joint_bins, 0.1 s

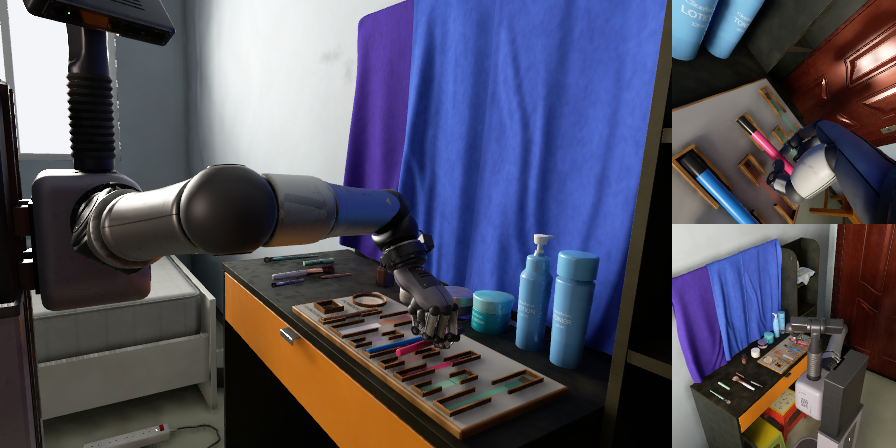R joints 147 74 31 108 -112 -98 114, 432 -416 786, 0 1 -100, 5 -100 -1, 1, tips 15 28 90, 16 46 91, 6 37 54, -9 36 48. Torso joints 556. Base. Camera 6 -849 1061, 51 84 -18, 86 -51 3

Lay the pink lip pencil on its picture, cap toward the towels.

127 128 127 127 128 129 130 0 128 128 128 128 128 128 128 128 128 128 128 128 128 128 128 128
